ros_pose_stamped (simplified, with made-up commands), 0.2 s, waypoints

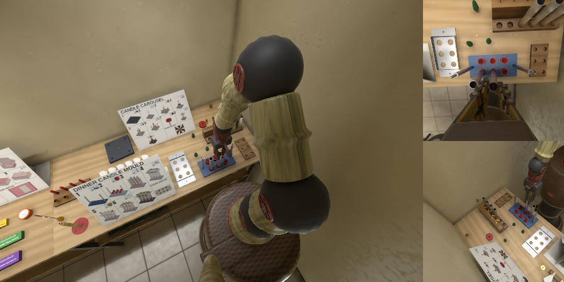R 387 -56 1003, 1 0 -100, 0 -100 0, 22. Base. Camera 38 162 1853, 45 -21 -87, -43 -90 0
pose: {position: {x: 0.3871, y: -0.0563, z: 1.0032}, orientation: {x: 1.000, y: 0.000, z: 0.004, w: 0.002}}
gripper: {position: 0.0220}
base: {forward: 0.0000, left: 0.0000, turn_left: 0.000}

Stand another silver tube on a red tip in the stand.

pose: {position: {x: 0.3880, y: -0.0545, z: 0.9912}, orientation: {x: 1.000, y: 0.002, z: 0.003, w: 0.002}}
gripper: {position: 0.0125}
